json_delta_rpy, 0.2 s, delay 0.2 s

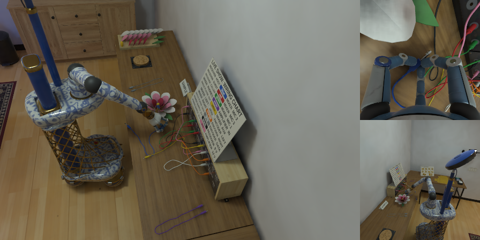R 450 -445 33, 53 -19 -83, 9 -96 28, 11, tips 0 -16 134, 9 6 132, -10 8 133. Base. Camera -141 -1496 1430, 38 56 -74, 86 -52 5

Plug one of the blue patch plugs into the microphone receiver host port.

{"arm": {"position": {"x": 0.0, "y": 0.0, "z": -7.1}, "grip": 0.00}}
